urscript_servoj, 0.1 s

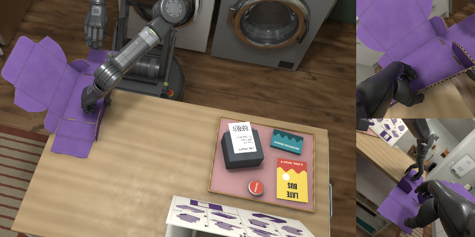R joints 62 29 -113 134 -8 -100 104, 322 -51 904, 32 4 -95, 94 12 33, 74, tips 15 2 125, 21 92 126, 4 91 125, -12 91 121, -27 91 109. L joints 64 0 -63 35 74 -69 -58, 560 11 844, -4 23 -97, -11 97 23, 43, tips 15 -18 125, 21 -75 125, 4 -76 125, -12 -75 122, -28 -77 109. Torso joints 368. Base. Camera 1189 370 1988, -48 -5 -87, -19 98 5
servoj([1.0803, 0.5076, -1.9769, 2.3435, -0.1336, -1.7370, 1.8151]) # right
rq_move(58) # right
set_thumb([0.015, 0.002, 0.125]) # right
set_index([0.021, 0.092, 0.126]) # right
set_middle([0.004, 0.091, 0.125]) # right
set_ring([-0.012, 0.091, 0.121]) # right
set_little([-0.027, 0.091, 0.109]) # right
servoj([1.1094, 0.0075, -1.1009, 0.6106, 1.2979, -1.2073, -1.0071]) # left
rq_move(140) # left
set_thumb([0.015, -0.018, 0.125]) # left
set_index([0.021, -0.075, 0.125]) # left
set_middle([0.004, -0.076, 0.125]) # left
set_ring([-0.012, -0.075, 0.122]) # left
set_little([-0.028, -0.077, 0.109]) # left
set_torso([0.368])
set_base([0.000, 0.000, 0.0000])

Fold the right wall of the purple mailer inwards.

servoj([1.0129, 0.4818, -2.0862, 2.2892, -0.4095, -1.8038, 1.8680]) # right
set_index([0.021, 0.091, 0.126]) # right
set_middle([0.004, 0.092, 0.125]) # right
set_ring([-0.013, 0.092, 0.121]) # right
set_little([-0.028, 0.093, 0.108]) # right
servoj([1.1046, -0.0058, -1.1102, 0.5835, 1.2894, -1.1997, -1.0115]) # left
rq_move(120) # left
set_index([0.021, -0.090, 0.125]) # left
set_middle([0.004, -0.078, 0.126]) # left
set_little([-0.028, -0.078, 0.109]) # left
set_base([0.000, 0.000, -0.0002])
